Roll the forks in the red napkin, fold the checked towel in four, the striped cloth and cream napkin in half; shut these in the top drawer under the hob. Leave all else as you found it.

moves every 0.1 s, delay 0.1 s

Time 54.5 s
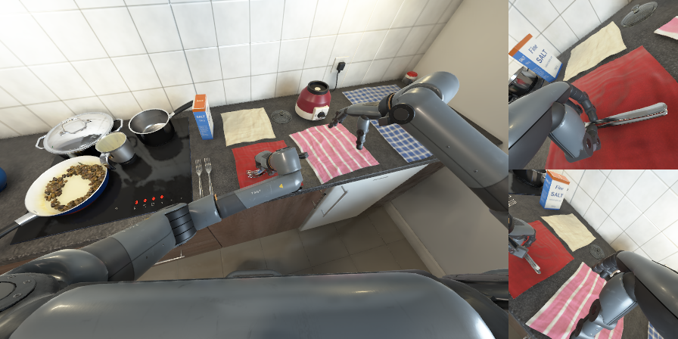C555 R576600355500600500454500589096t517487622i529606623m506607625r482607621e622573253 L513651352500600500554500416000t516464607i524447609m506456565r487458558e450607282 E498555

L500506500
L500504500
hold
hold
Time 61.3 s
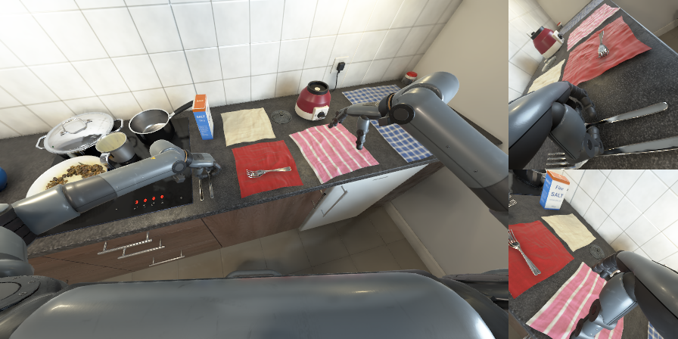C555 R576600355500600500454500589096t517487622i529606623m506607625r482607621e622573254 L452655349499600500415499447003t518468607i525441609m506456575r487460567e384578269 E498555

Lt500498500i500504500
Li499504500
Lt500497500i500505500
Lt500501500i500500501
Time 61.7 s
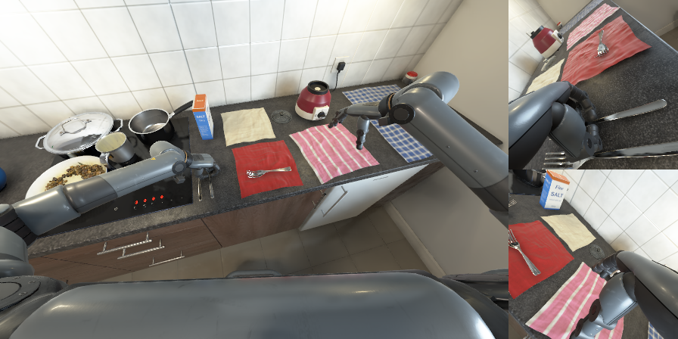C555 R576600355500600500454500589096t517487622i529606623m506607625r482607621e623573253 L452656349500600500415500447000t518465607i525446609m506456575r487460567e384578268 E498555

Lt500499499i500501499m500500499r500500499
Lt500497498i500502497m500500497r500500497
hold
Lt501496499i500503499m500500497r500500497
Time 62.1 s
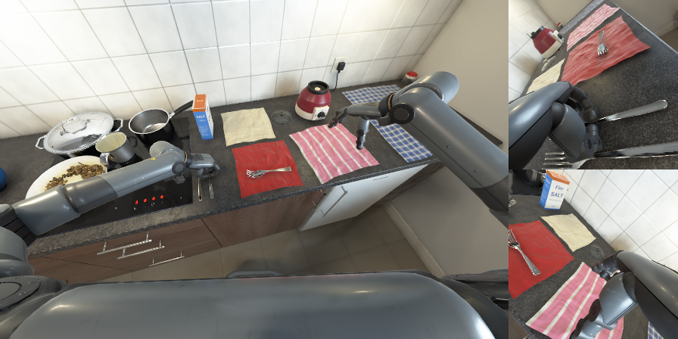C555 R576600355500600500454500589096t517487622i529606623m506607625r482607621e622573253 L452656349500600500415500447000t517465607i525446608m506456572r487460564e384578268 E498555

Lm500500497r500500497
Lm500500497r500500497
Li500504498m500500497r500500497
L500499500m500500497
